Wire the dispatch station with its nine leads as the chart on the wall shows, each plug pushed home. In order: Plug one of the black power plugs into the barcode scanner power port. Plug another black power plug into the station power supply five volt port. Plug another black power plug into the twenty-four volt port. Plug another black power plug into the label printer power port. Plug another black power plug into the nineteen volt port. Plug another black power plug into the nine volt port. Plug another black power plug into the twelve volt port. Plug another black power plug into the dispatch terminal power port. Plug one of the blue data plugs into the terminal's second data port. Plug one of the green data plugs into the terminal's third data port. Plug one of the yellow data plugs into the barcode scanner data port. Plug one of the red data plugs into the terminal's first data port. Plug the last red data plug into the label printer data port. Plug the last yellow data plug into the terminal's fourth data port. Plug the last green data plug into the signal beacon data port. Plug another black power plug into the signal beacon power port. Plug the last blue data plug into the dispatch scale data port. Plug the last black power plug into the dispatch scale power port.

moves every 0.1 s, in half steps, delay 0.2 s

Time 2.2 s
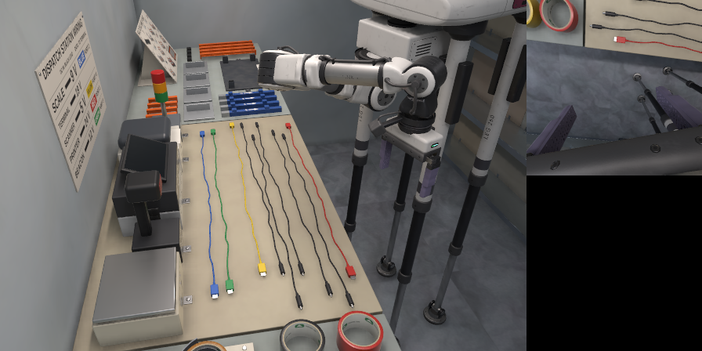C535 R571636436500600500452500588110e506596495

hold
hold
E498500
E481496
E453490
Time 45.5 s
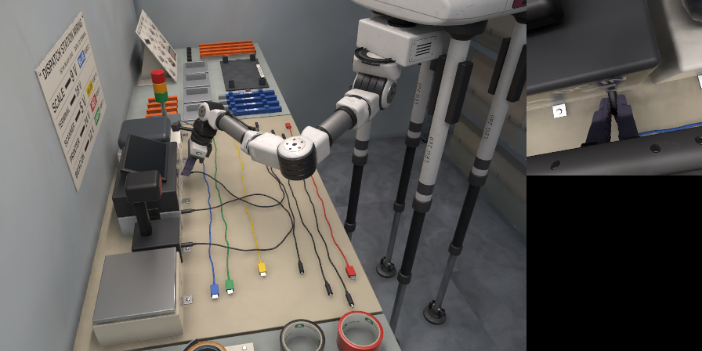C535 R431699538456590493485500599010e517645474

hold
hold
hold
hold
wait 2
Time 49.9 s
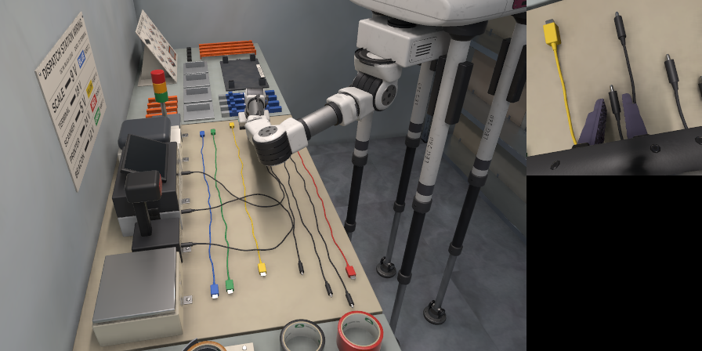C535 R486707608494590543599500515023e502647493

hold
R500504500500500500477
hold
hold
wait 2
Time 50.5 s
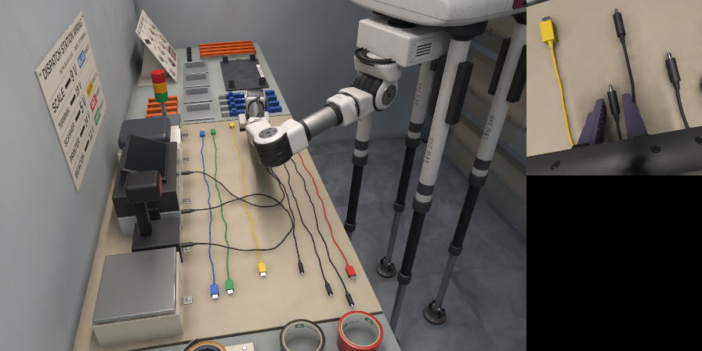C535 R486707608494590543599500515023e502648493

hold
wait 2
R496470499500498500500
R492438498500496500500
R479424491500484500500
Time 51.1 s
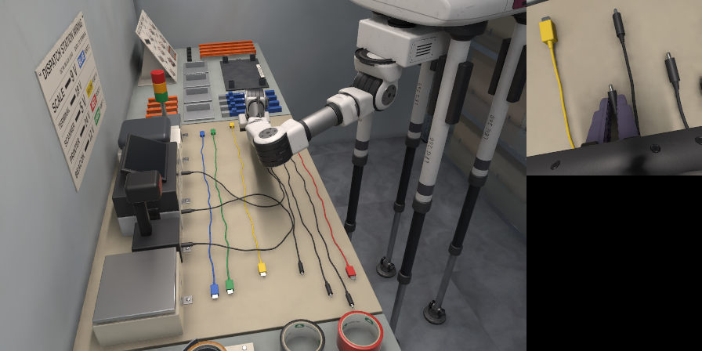C535 R486707608494590543599500515010e502648493

R467432484500470500500e498458491
R458448478500462500500e500464490
R454464477500460500500
R454474477500460500500
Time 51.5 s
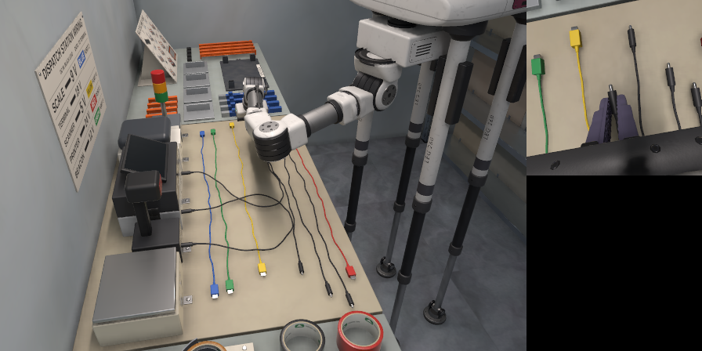C535 R482694606489590542597500526010e502642492

R454476477500460500500
R454480477500460500500
R454486477500460500500
R454490477500460500500
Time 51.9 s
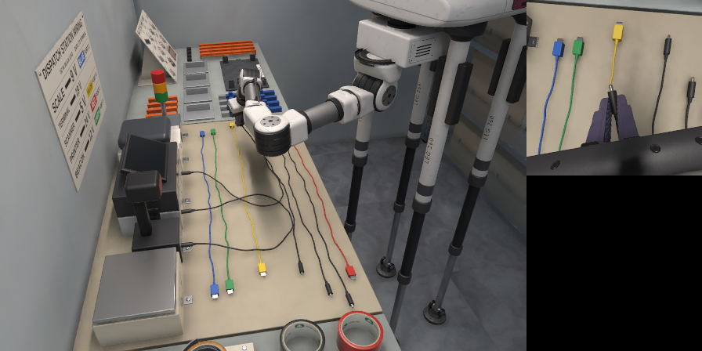C535 R474688602479590538587500549010e502638491

R454492475500460502500e497490503
R454494475500460502500e496490507
R456498475500460500500e493488511
R456504475500460500500
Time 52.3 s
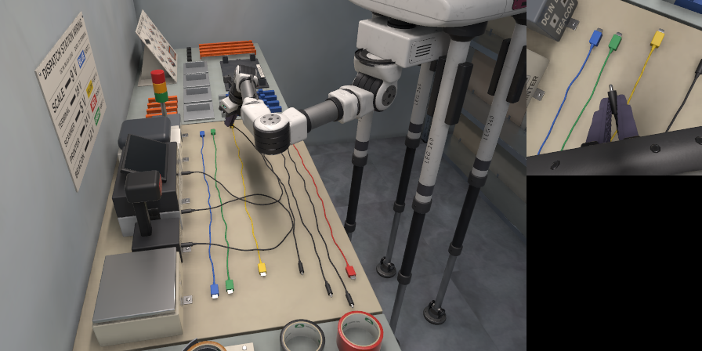C535 R463685597468590529567500575010e502636491

R456506475500460500500
R456506475500460500500
R456512475500460500500
R457516473500460500500
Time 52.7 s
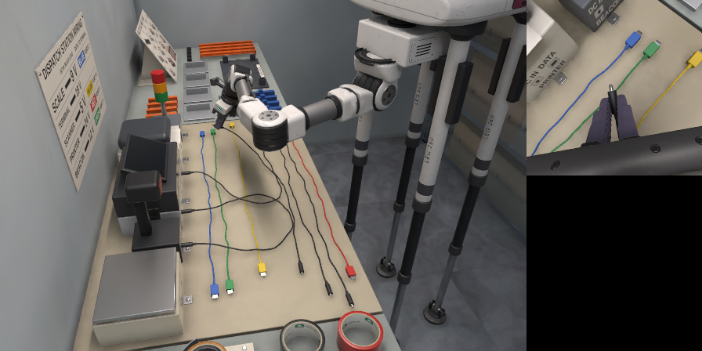C535 R454685591461590518542500591010e500635493

R457518473500460500500e489502520
R459520474500460500500
R458520476500460502500
R462520477500462502500
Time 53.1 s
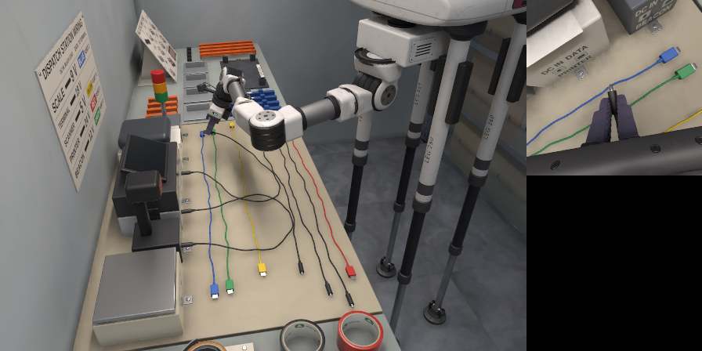C535 R445688586457590507514500599010e499637496

R468520480500468500500
R480512487500482500500
hold
hold
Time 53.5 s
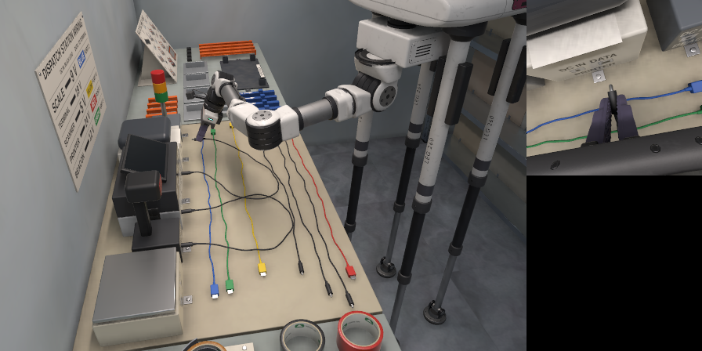C535 R437693581457590495488500599010e497639500

hold
R499508479
R497518458e515500473
R493522449
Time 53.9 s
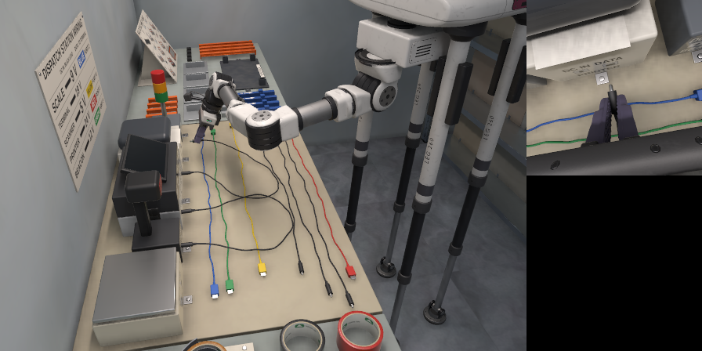C535 R436693581457590494485500599010e497639501

R490520456500500500500
R483518467
R479514477
R477508486
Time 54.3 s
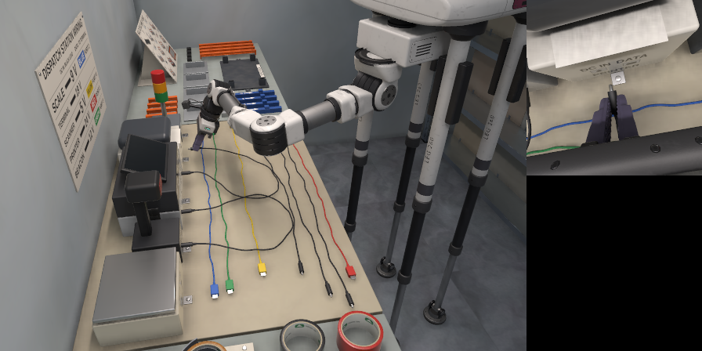C535 R434697572457590494485500599010e500640494

R477504493
R476500496
R476500496
R475498492
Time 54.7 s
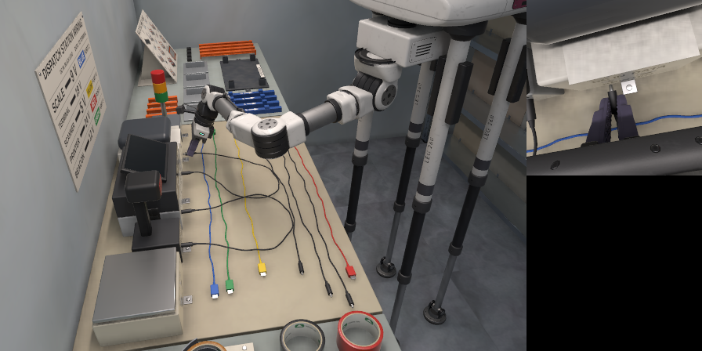C535 R430699568457590493485500599010e501642494

R474498490
R474498490499498504500
hold
hold
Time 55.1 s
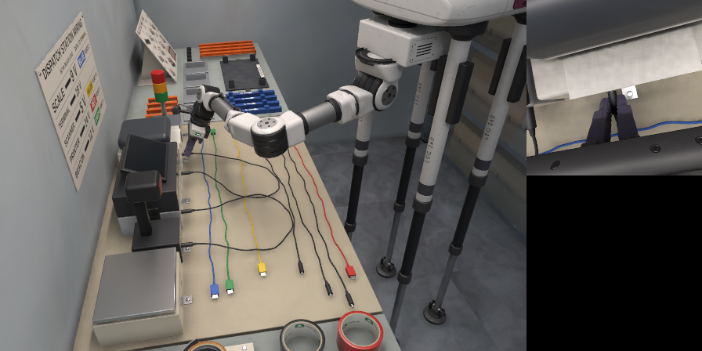C535 R427699568459591494486500599010e500642495

R492500498e500492498
R501498502
R503498503
hold
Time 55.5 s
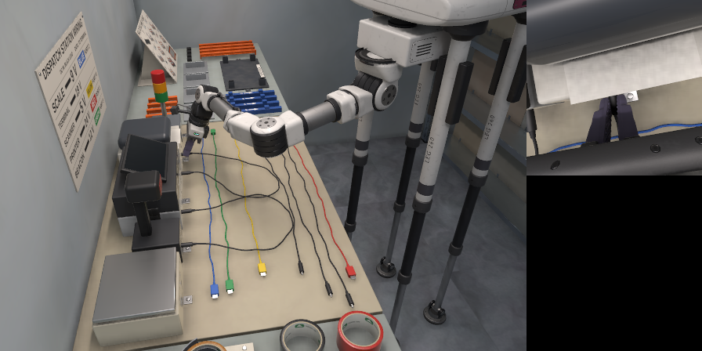C535 R427699568459591494485500599010e500641495

hold
R502498500500500500513
hold
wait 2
R503498503
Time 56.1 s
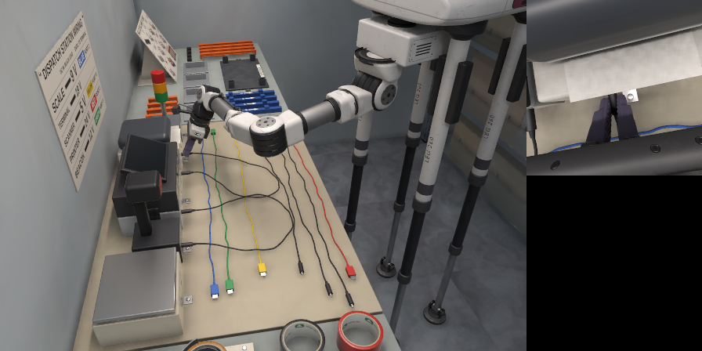C535 R427699568457590493485500599010e500641495

hold
hold
hold
R515472508500504500500
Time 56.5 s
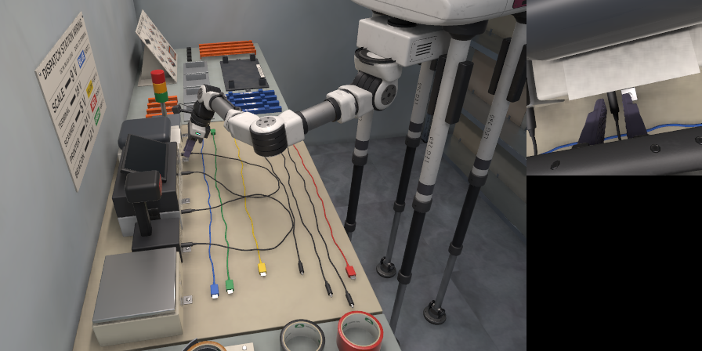C535 R427699569457590493485500599023e500641495

R531446517500510500500
R553450535500522500500e506474485
R570474551500532500500e505484489
R576492563500538500500e501492496
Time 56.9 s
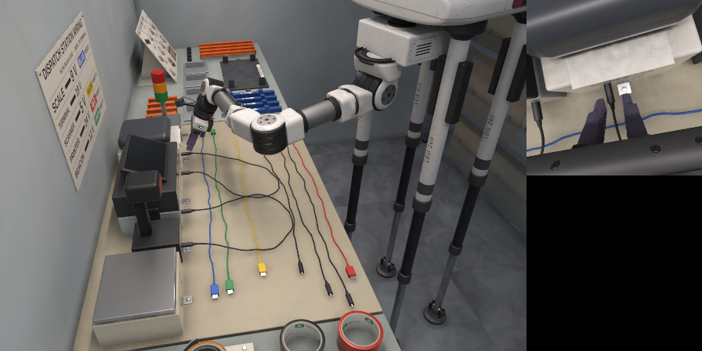C535 R431692571456590495490500599023e500639494

R571498564500540500500
R566498561500542500500
R562498562500540498500
R558500561500540498500e493498513
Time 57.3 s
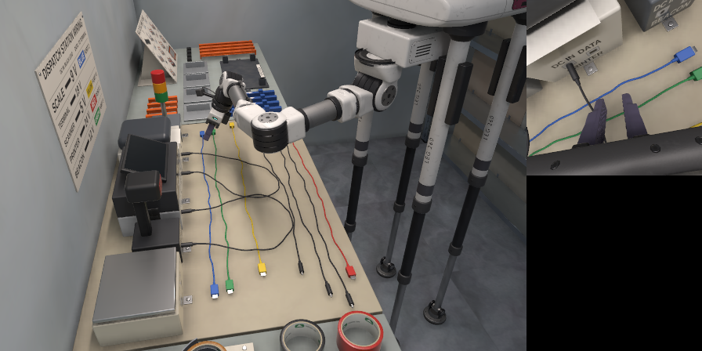C535 R445690582456590505513500599023e501637493

R556502560500540500500e493498513
R554500558500540500500e492500517
R554500560500540500500e489502522
R552502559500540500500e487496520
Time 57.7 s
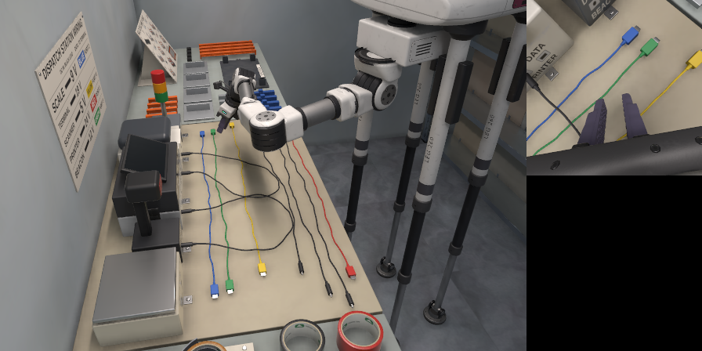C535 R457690594460590518541500591023e499637495

R552502557500540500500
R552500557500540498500
R550500557500540498500
R548504557500540500500
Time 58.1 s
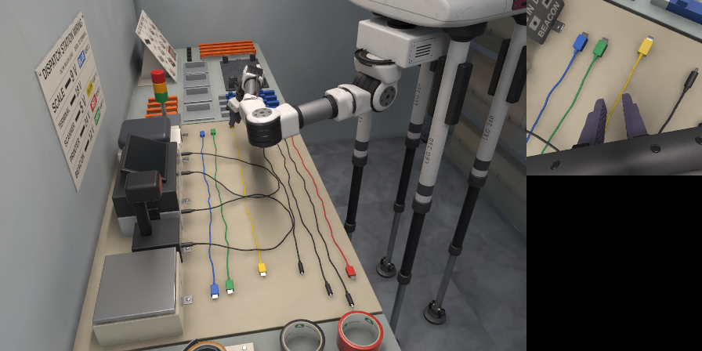C535 R470690608468590529568501573023e497637500

R546506556500540500500e486500532
R545508556500540500500e487502538
R541510555500540500500e487504538
R537518554500540500500e487508536
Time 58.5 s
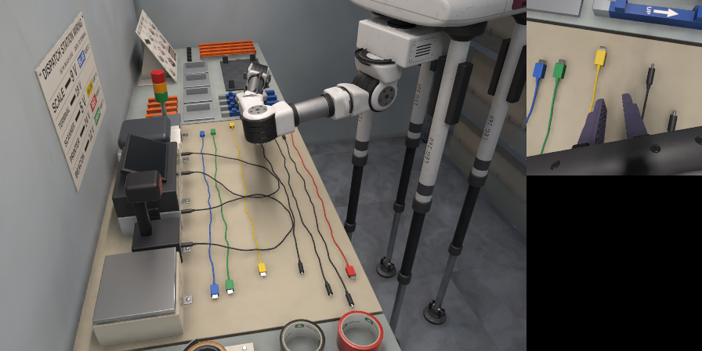C535 R478691618477590536584500554023e494638506

R531520550500540500500
R524520547500538500500
R520522539500532498500
R511516523502518499500
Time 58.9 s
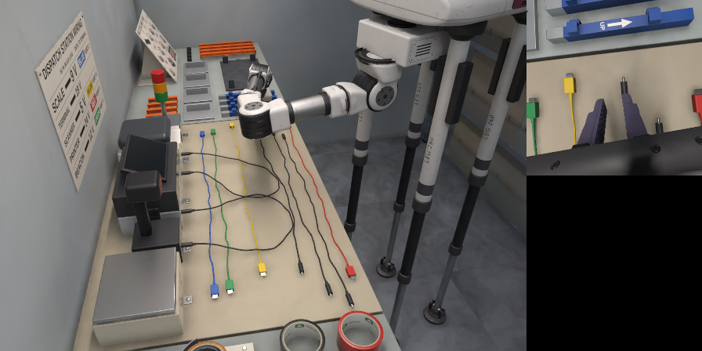C535 R487694631489590542597501524023e491639514

R504506509502506500500
hold
hold
R501520496500498500500
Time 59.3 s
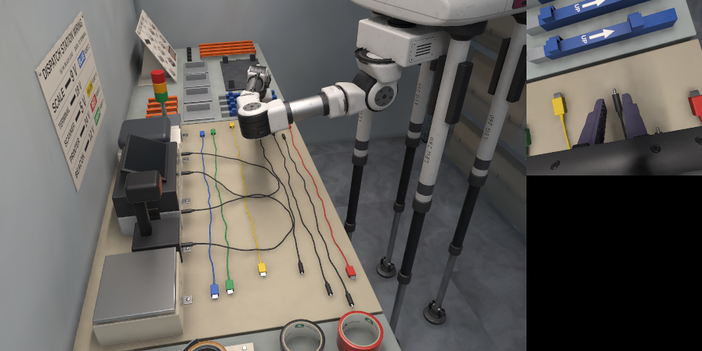C535 R489697635494590543599500512023e491641519

R501540494500496500500
R501544496500496500500e503516497
R499534498e502510500
R500528498
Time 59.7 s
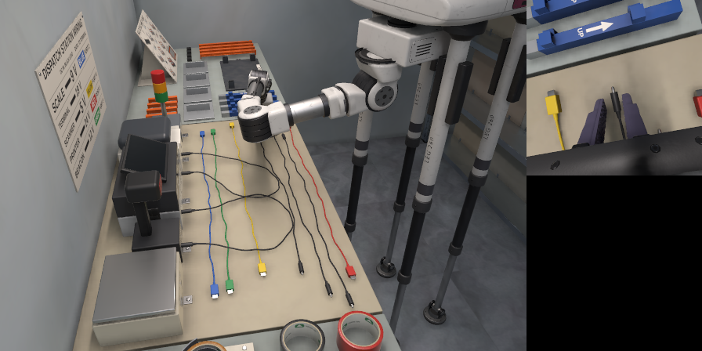C535 R489702634494590543599500514023e491644518

R500524498
R500516500
hold
hold
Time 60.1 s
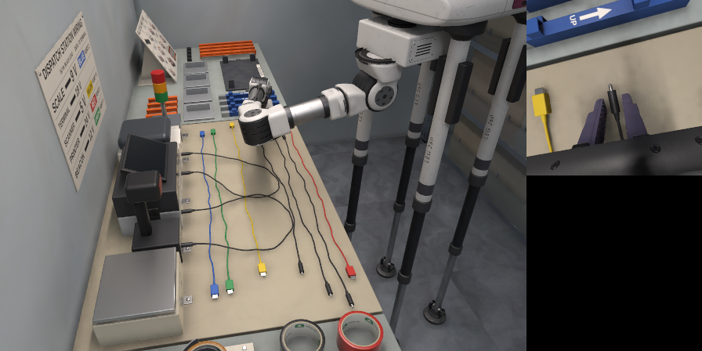C535 R489707634494590543599500514023e491646518

R500504500498498500477
hold
R500504502500500500500
hold
R496504501500500500500
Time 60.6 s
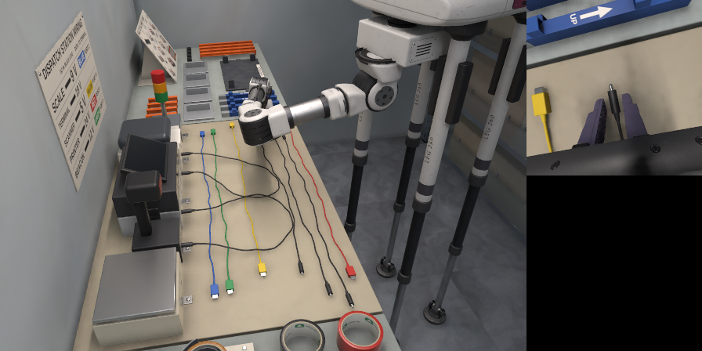C535 R489707634493590543599500515023e491646518

hold
R498504500
hold
hold
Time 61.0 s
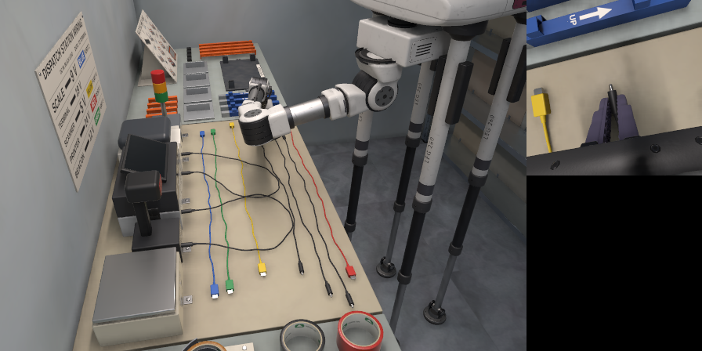C535 R489707634494590543599500515010e491647518

R498470500
R497434495500498500500
R493408486500492500500e495448485
R488402473500486500500e499442477
R479400458500480500500e505440462
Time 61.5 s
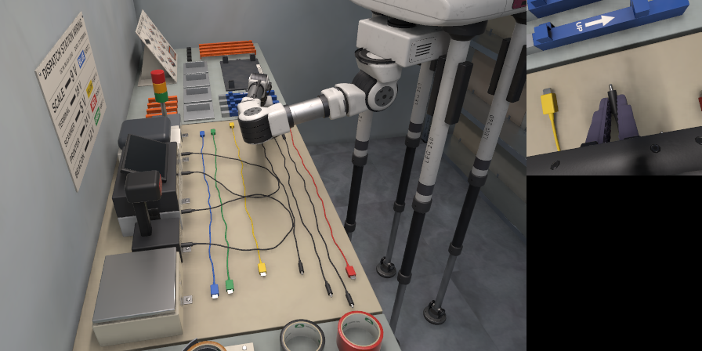C535 R489704634494590543599500515010e491644518

R473402447500476500500
R466414435500470500500
R460428425500464500500
R459454421500460498500
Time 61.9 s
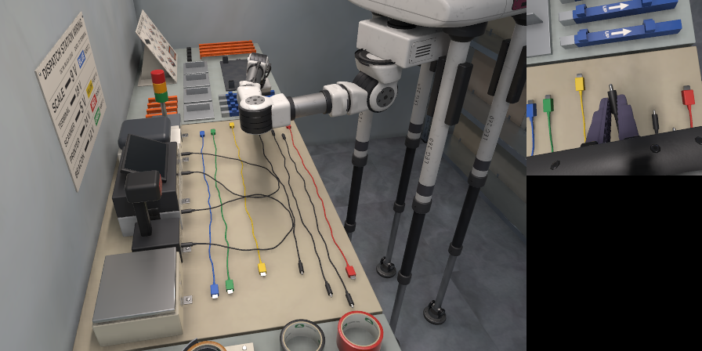C535 R485681626487590542596500529010e492632510

R458478418500460500500e529480439
R456500416498460500500e533488440
R456512414498460500500e534494440
R456524414500460500500
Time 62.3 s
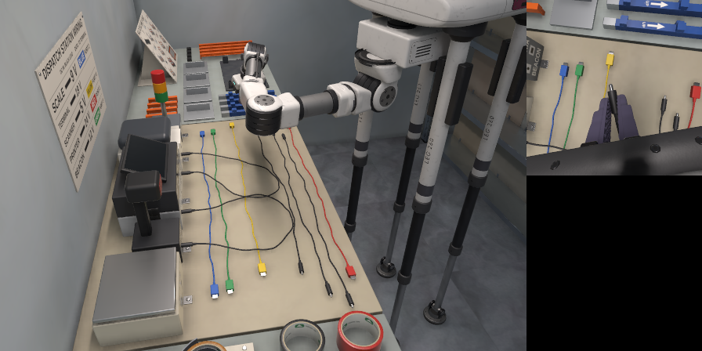C535 R476670610477590537585500553010e497627498

R456520414500460500500
R458526414500458500500
R458526414500458500500e533508456
R458526414500460500500e532504460
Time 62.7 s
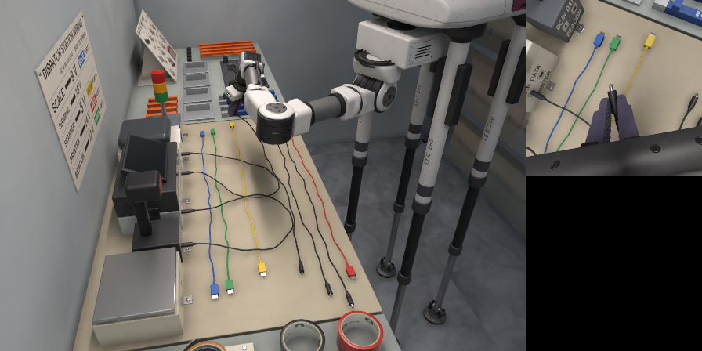C535 R467674592467590529566500575010e505627486

R458524414498460500500e531504464
R459526412498460500500
R457526412500460502500
R459528412500460500500e529510472
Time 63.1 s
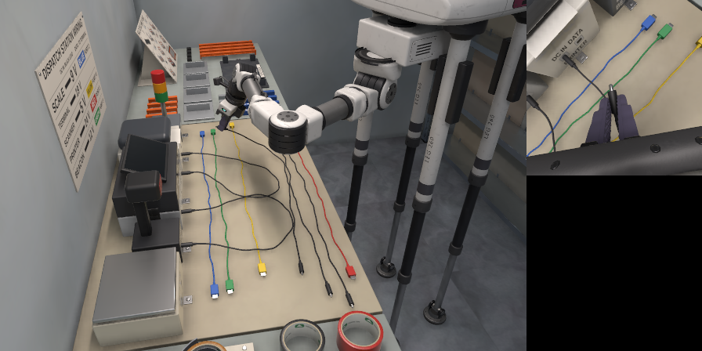C535 R459679574461590518541500591010e512629478

R461532413500458500500e523508481
R460534415500460500500
R464538418500462500500
R466536426500466500500
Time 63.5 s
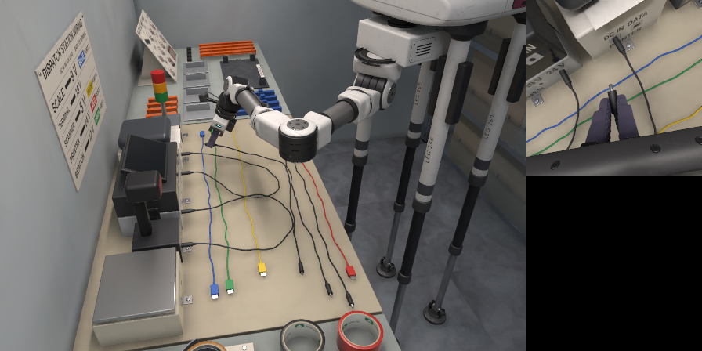C535 R450685556457590506513500599010e518632472

R471532438498470501500
R484520463498482501500e505502495
R495506486e503496497
hold
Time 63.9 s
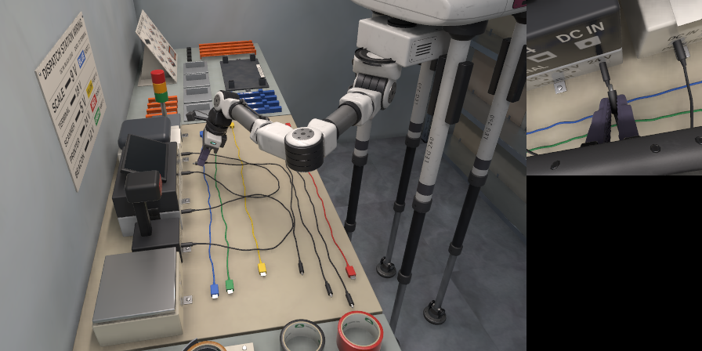C535 R444692542457590496490500600010e521636469

hold
R499508479
R497516458500500498500
R493520449
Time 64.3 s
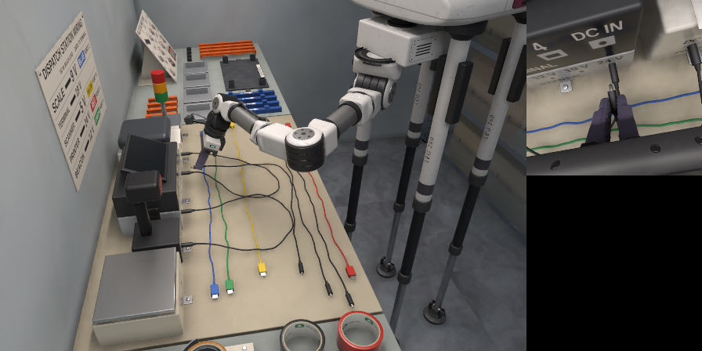C535 R442693538456590493485500599010e521636469

R490520456
R483518467
R479514477e502502499
R477508486e493496504
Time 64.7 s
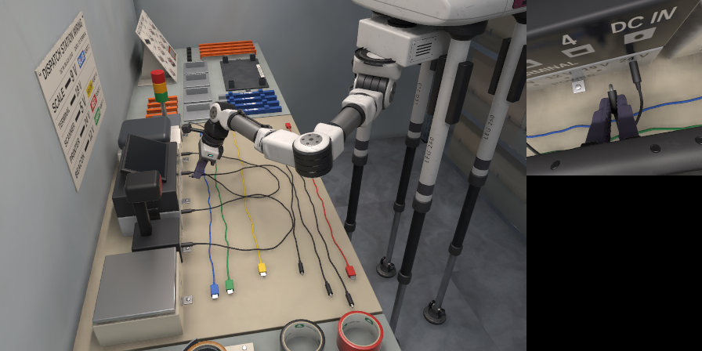C535 R441697530457590493485500599010e526638466

R477502493
R478500497
R478500497
R475498492500498502500
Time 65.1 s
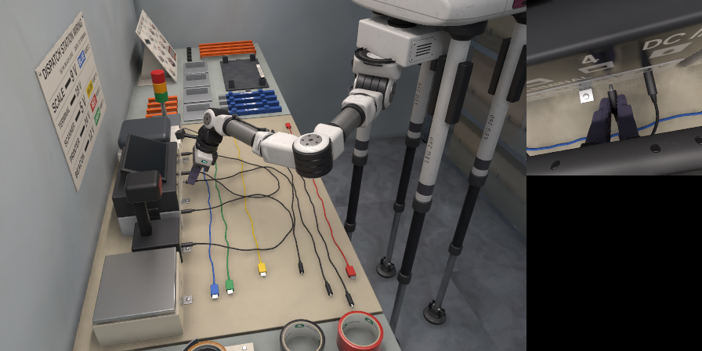C535 R436699526457590493485500599010e526638466

R473500492
R475500492
hold
hold
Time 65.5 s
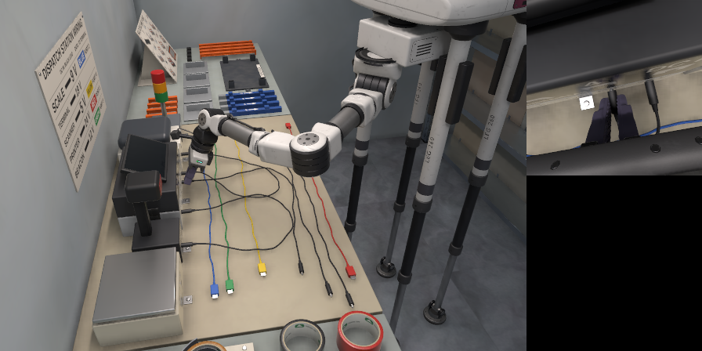C535 R433699526459591494485500599011e524639468

R494500499
R502500500
R503500503
hold
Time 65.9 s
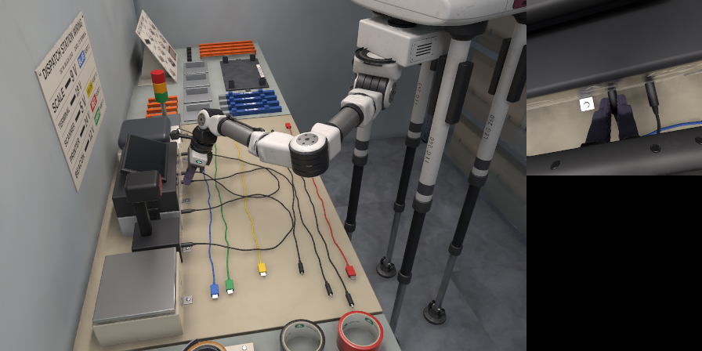C535 R433699526458590494485500599010e524639468

hold
R502498500500500500513
hold
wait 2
R502500500
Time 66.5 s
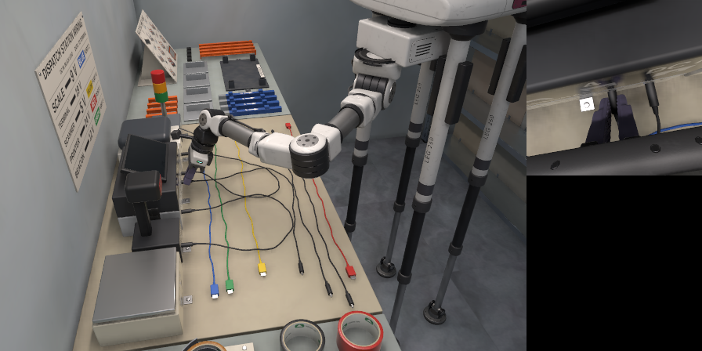C535 R433699526457590493485500599010e524639467

hold
hold
hold
R513472505500502500500e506478493
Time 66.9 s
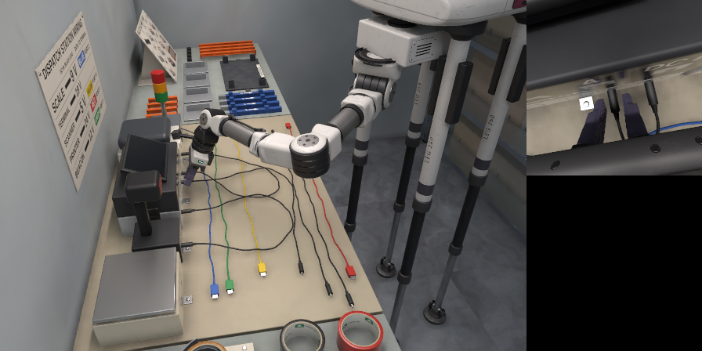C535 R434699526457590493485500599023e524639467

R531446516500506500497
R558450534500514500500
R578474551500520498500e523484483
R590490562500526498500e522490485
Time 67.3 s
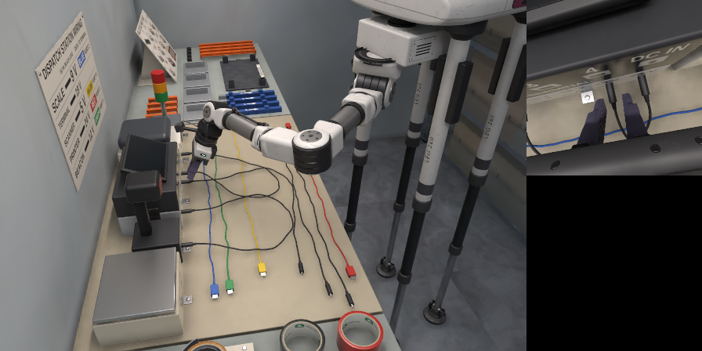C535 R438692528456590494488500599023e526636466

R590496570500530500500e517494488
R587500576500534500500
R582502579500538500500
R575502581500540498500e490500506
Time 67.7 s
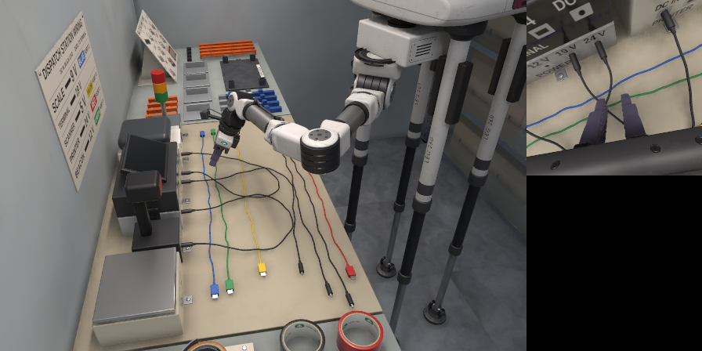C535 R456690542456590503507500600020e530633463

R569500582500540498500e481494512
R563500581500538498500
R559500580500538500500
R557500579500540500500
